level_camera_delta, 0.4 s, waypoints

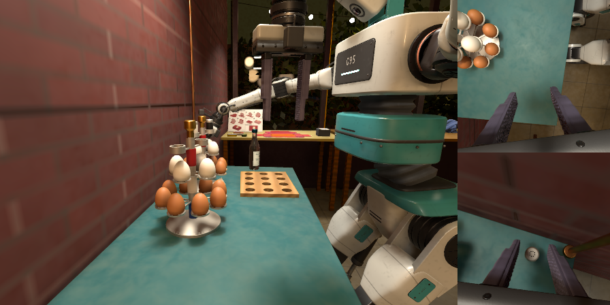R -158 254 1167, -50 87 -2, -4 0 100, 49. L 113 27 502, -1 100 1, 99 1 11, 60. Base. Camera 339, 0 21 98, 100 1 0

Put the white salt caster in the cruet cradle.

R500500500500500500500 L511503495499501499500 B500500500
